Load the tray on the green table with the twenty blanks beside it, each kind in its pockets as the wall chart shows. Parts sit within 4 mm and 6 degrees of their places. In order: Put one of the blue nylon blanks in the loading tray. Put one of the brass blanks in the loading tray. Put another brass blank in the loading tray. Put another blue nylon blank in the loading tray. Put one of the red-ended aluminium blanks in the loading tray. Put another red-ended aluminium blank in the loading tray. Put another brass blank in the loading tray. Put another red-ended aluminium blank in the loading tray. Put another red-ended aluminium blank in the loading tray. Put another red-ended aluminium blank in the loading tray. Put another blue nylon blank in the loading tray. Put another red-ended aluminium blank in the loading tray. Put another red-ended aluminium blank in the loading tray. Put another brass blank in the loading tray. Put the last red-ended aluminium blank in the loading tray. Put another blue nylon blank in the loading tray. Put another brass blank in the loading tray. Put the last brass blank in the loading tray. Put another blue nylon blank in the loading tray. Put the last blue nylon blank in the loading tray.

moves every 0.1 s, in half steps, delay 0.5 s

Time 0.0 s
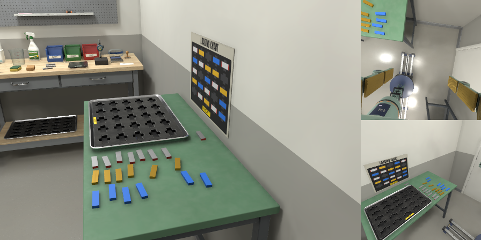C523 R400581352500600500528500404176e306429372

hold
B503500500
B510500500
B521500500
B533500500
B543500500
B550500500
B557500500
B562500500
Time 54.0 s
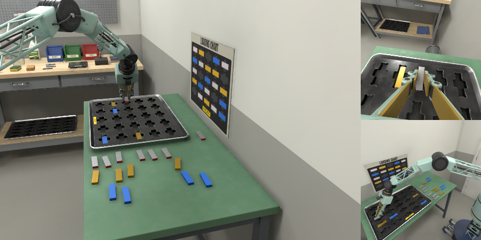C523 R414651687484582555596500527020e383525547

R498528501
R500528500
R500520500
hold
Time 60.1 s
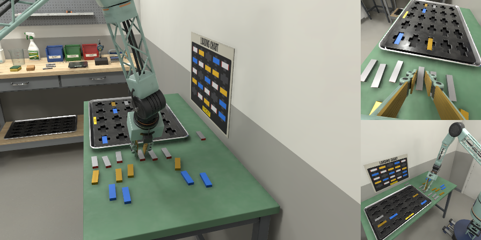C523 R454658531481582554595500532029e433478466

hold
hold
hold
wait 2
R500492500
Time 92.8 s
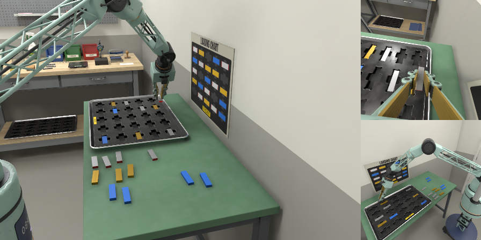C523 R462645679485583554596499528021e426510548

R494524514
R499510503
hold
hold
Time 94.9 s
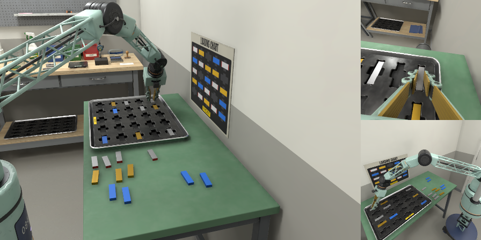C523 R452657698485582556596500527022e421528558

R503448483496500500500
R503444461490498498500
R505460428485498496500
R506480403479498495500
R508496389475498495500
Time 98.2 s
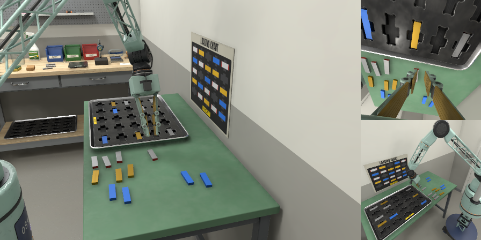C523 R464645549517589457594499535026e417473527

R499506498
hold
hold
R499510498500500500503
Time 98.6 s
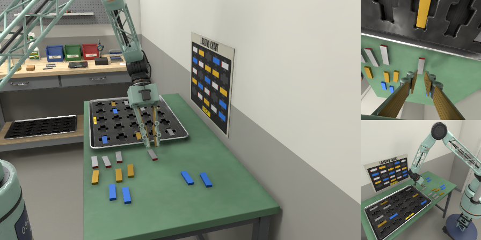C523 R466652534520583447593500536026e420479530

R501520497
R501526497
R502522499
R500512500
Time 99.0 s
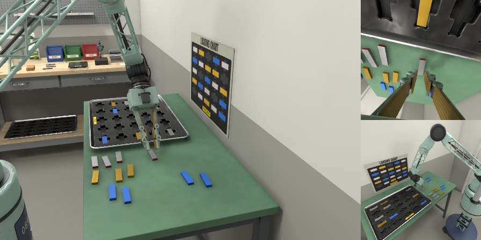C523 R465653534521582447593500536026e420480531

hold
hold
R500500500
R500500500500498500481
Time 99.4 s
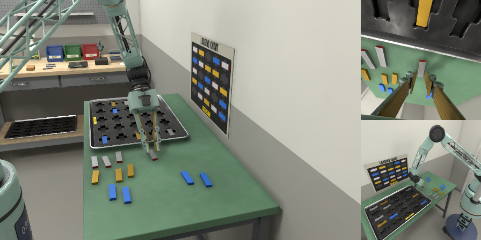C523 R465657533520582446593500536029e421483533

hold
R500500500500500500500
hold
hold
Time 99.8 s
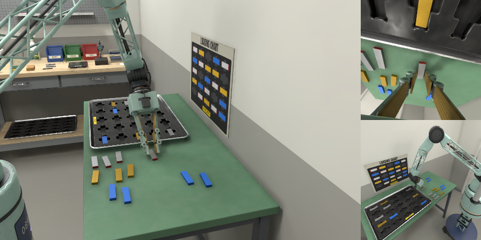C523 R465658533521582447593500536029e421483533

hold
R500498500
R500486500
R497472504
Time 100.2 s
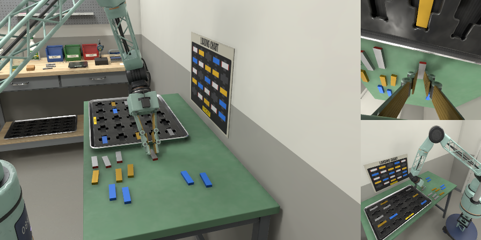C523 R466658533521582447593500536021e421483533

R493454517
R488444535500502500500
R478452560498504501500
R469468582
R463486596496504500500
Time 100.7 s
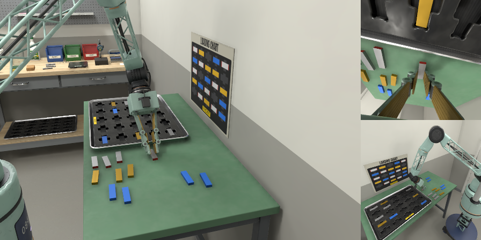C523 R466657533521582447593500536020e421482532

R462496599497504499500
R464502598500504500500
R463504596
R462504599503504501500
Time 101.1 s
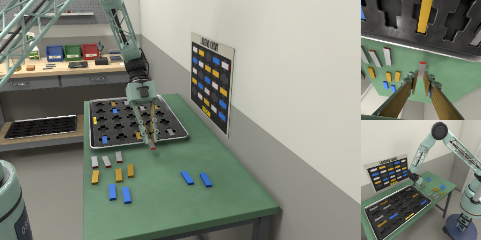C523 R463647540520583448593500536020e416477530

R462504599502504499500
R464502598502504499500
R462504599
R462506599501504502500
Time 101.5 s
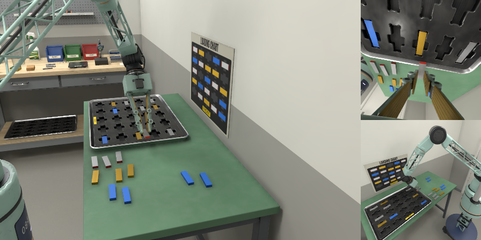C523 R455645560519581445594500533020e409483539

R464510594
R472520579502502499500
R477530558502502499500
R487532533
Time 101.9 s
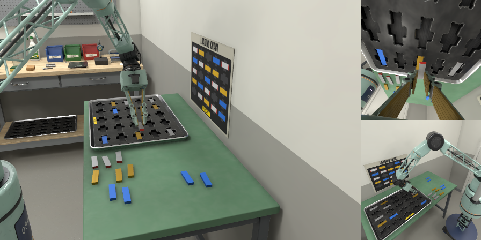C523 R446645583517581445595500530020e402495551

R495526513
R497514504
hold
hold
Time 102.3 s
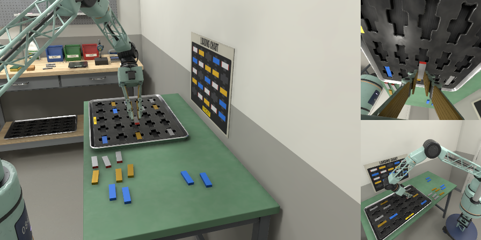C523 R440646599516581444596501528020e398505557

hold
R502508499
R502516499
R500528500
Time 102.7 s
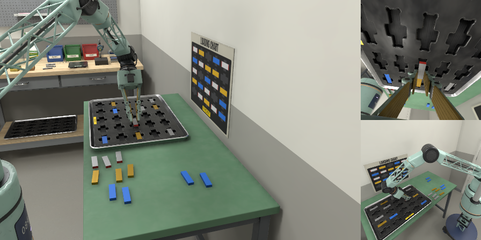C523 R438651604516581444596500527020e397511560

R500530500
R500522500
hold
hold
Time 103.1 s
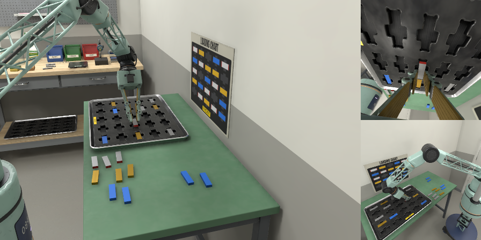C523 R438652603516582444596500527020e398512561

hold
hold
R500500500500500500510
R500500500500500500505
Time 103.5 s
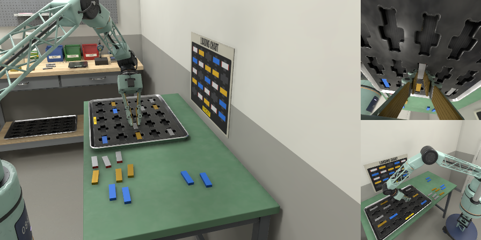C523 R438657603516581444596500527020e398515562

hold
hold
R500490500
R500474500
R500456491
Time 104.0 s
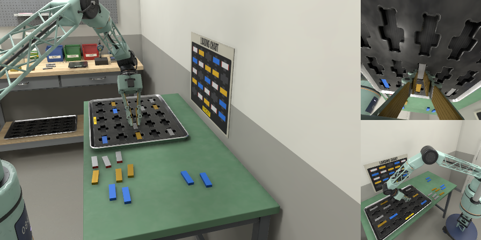C523 R438657603516582444596500527021e398515562

R501444475
R505450446
R508468416
R509488395
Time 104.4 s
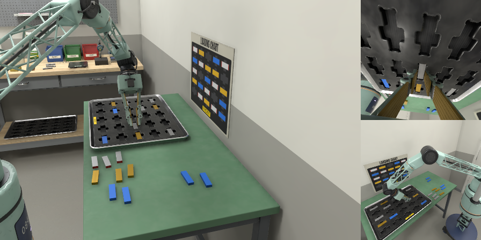C523 R438657603516582444596500527026e398514562

R508496389
R507498387
R507498387
R507498387498502501500
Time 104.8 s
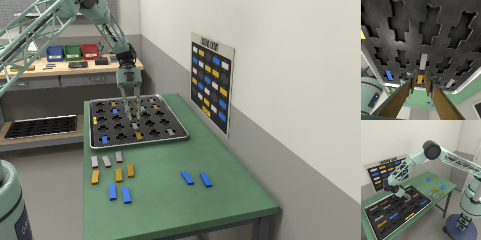C523 R438646596516582445596500528026e398499554

R508498389
R509498386
R510498388
R509500386
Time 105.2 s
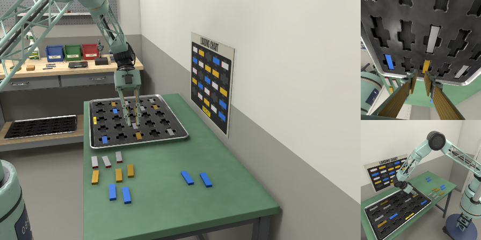C523 R440645573517582445596499528026e401485544

R507500387
R507498387
R509498386
R509498386
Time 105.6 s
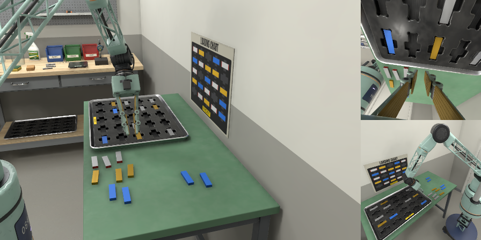C523 R442645552516582446596499528026e403478537

R509500386
R508500389
R507500387
R509500386
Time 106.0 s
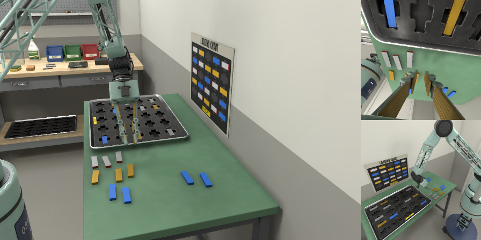C523 R444645529516582446596499528026e408469528

R509498386497502499500
R510502388
R508508389
R507518401
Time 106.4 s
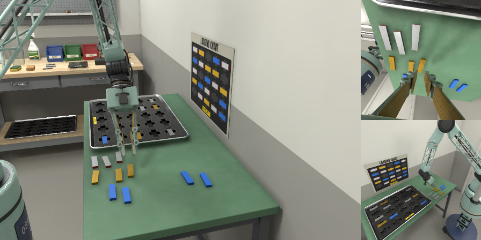C523 R446645502516582446596500527026e415462516

R507530423
R506534453
R502530477
R501520493
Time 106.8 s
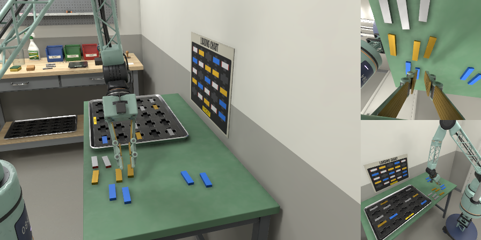C523 R448645482515583446596500527026e421460509

hold
R502502499500500500500
hold
R500500500
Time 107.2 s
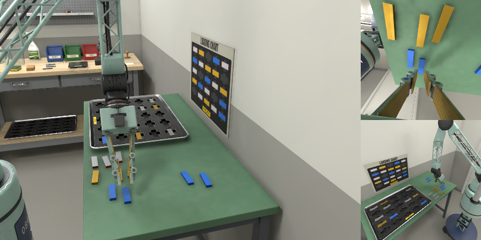C523 R449651465515582445596500526026e431463505

R501506502500500500503
R502516499
R501524497
R500524500
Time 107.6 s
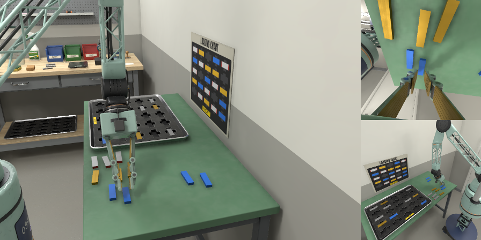C523 R449653464515582445596500526026e433466507

R500516500
R500508500
R500502500
hold
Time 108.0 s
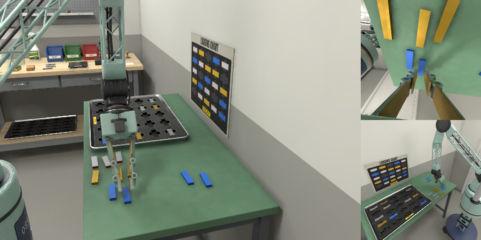C523 R449655464515582445596500526029e435468509

hold
R500500500500500500481
hold
hold
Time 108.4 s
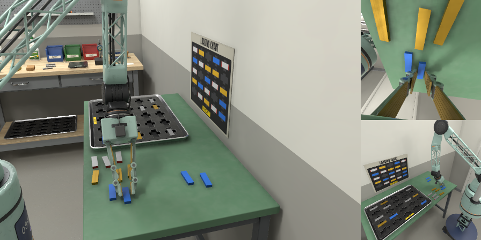C523 R449658464515582445596500526029e436471510

hold
hold
hold
R500492500
R500476500
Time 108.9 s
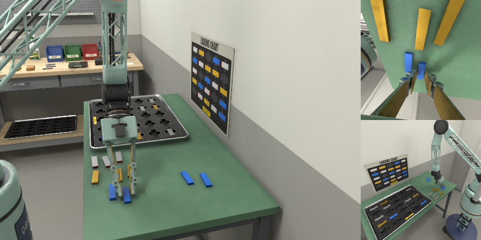C523 R449658464515582445596500526025e436471510

R499458512
R495444531
R493446562
R491462589
